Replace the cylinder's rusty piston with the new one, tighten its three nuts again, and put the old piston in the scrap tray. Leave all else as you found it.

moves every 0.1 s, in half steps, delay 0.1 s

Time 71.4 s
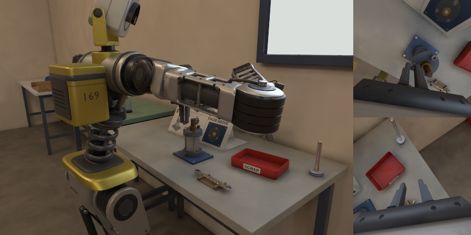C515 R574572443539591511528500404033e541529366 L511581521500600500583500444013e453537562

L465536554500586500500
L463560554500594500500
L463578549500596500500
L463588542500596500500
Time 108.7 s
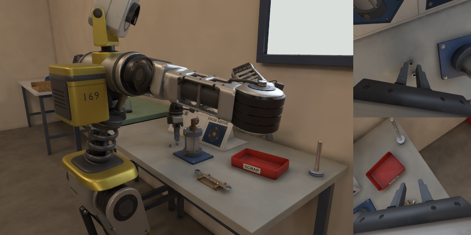C515 R574572443539591511528500404033e541529366 L503610548500600500512500401020e434543569

L518414466501576502500
L522410459501588502500
L524410456500592500500
L522416452498592501500
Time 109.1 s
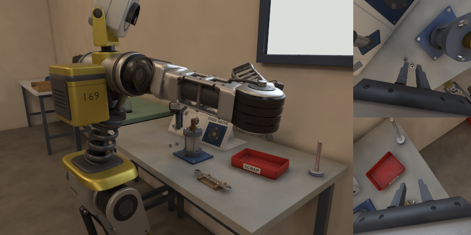C515 R574572443539591511528500404033e541529366 L506592540500600501459501409020e440534569

L524430447498594501500
L529446435500594500500
L532466424500594500500
L533484417500592500500
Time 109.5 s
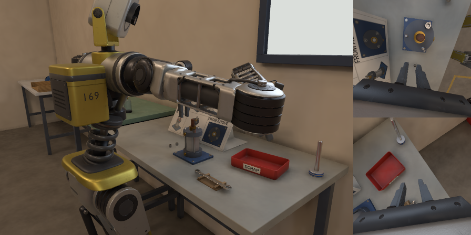C515 R574572443539591511528500404033e541529366 L511578531500600500414500449020e450526566

L532500420500590500500
L529512426500584500500
L522524443500574500500
L514534463500560500500
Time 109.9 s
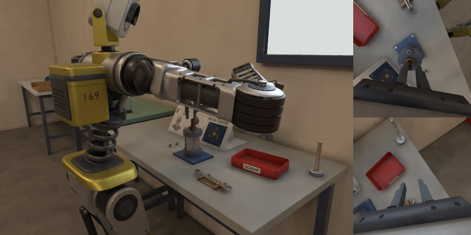C515 R574572443539591511528500404033e541529366 L519576511500600500403500523020e463525557

L507538483500542500500
L503536494499526498500
L500528500499514498500
L500520500
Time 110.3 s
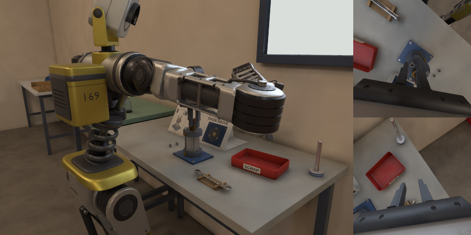C515 R574572443539591511528500404033e541529366 L521582506500600500415500553020e467528554

L500512500
L500508500
hold
hold
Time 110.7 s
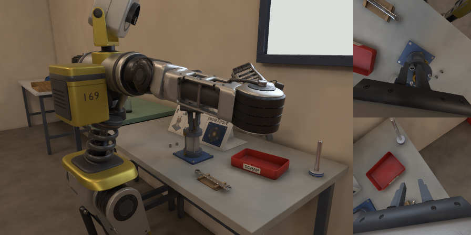C515 R574572443539591511528500404033e541529366 L521586506500600500417500556020e466530554

hold
L500498500500532500495
L501498502500558500480
L501500502500542500500
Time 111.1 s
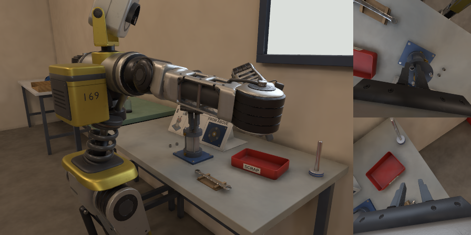C515 R574572443539591511528500404033e541529366 L521586506500600500427500568013e466530554

L500500500500508500500
L500500500501456502500
L500500500501410502500
L500500500500388500500
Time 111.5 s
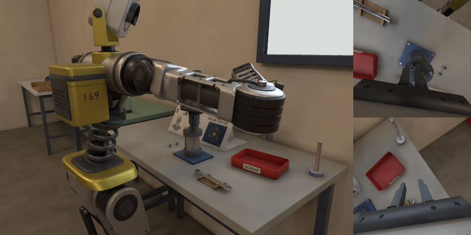C515 R574572443539591511528500404033e541529366 L521586506500600500426500567012e466530554

L500500500500386500500
L500500500500386500500
L500500500500386500500
L500500500500386500500
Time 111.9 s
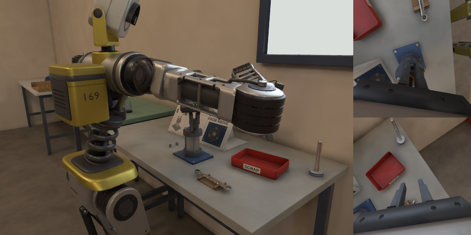C515 R574572443539591511528500404033e541529366 L521586506500600500402500479012e466532553

L498500501500386500500
L498500501500386500500
L498500501500386500500
L498500501500386500500
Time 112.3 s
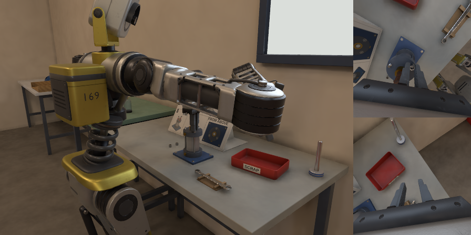C515 R574572443539591511528500404033e541529366 L521586506500600500452500412012e466534553

L497500499501386502500
L497500499501386502500
L497500499500386500500e499522494
L497500499500386500500
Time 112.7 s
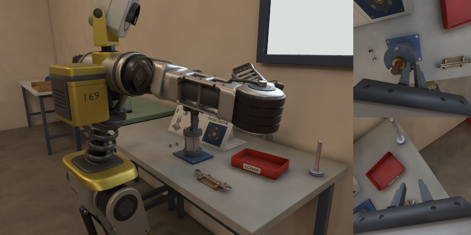C515 R574572443539591511528500404033e541529366 L521586506500600500534500406012e466536553

L497500499500386500500
L499500498500386500500
L499500498498386501500
L499500498498386501500e500500500
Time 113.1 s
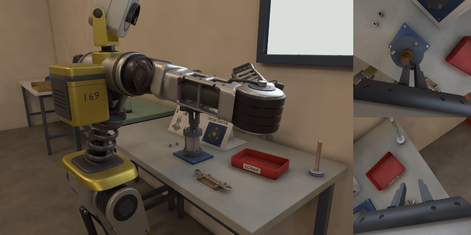C515 R574572443539591511528500404033e541529366 L521586507500600500593500464012e465541551

L499500498500388500500
L499500498500406500500
L499500498500428500510
L499500498500460500508
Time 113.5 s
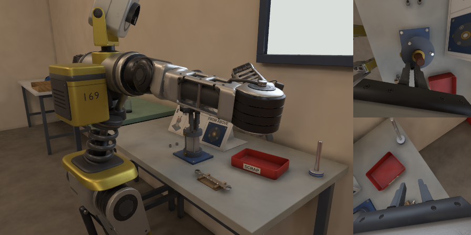C515 R574572443539591511528500404033e541529366 L521586507500600500593500538012e465542551

hold
L500500500500498500500
L500498500
L500492500500508500500
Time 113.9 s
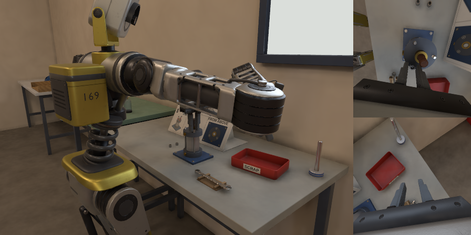C515 R574572443539591511528500404033e541529366 L521586506500600500587500549020e465543551

L500486500500522500500
L500486500500560500500
L501492502498596501500
L501496502500612500500
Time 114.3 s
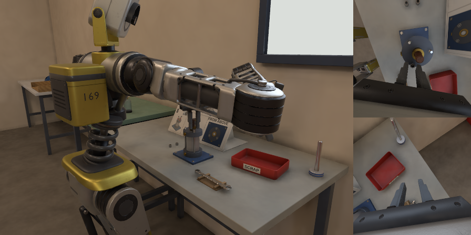C515 R574572443539591511528500404033e541529366 L521584506500600500596500528020e466541551

L500498500500614500500
L500500500500614500500
L500500500500616500500
L500500500500616500500
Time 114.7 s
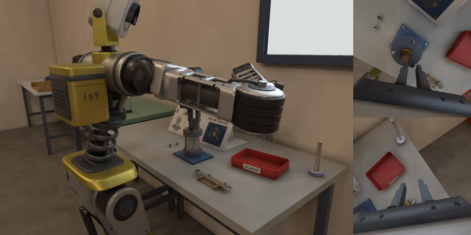C515 R574572443539591511528500404033e541529366 L521583506500600500579500438020e466537552

L500500500500616500500
L500500500500614500500
L500500500500614500500
L500500500500616500500
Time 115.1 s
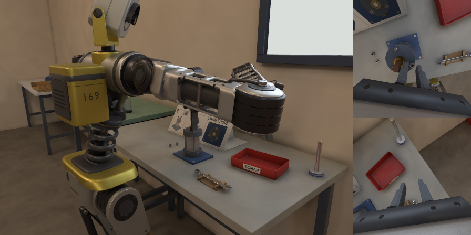C515 R574572443539591511528500404033e541529366 L521583506500600500504500400020e466533553

L500500500500616500500
L500500500500616500500
L500500500498616501500
L500500500498614501500
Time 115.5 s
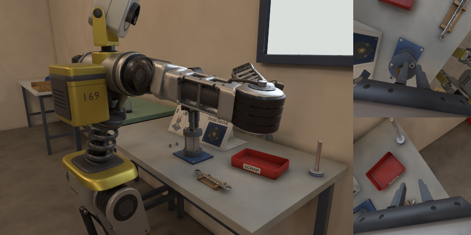C515 R574572443539591511528500404033e541529366 L521583506500600500426500432020e466531553

L500500500500614500500
L500500500500616500500
L500500500500612500500
L500504500500594500500
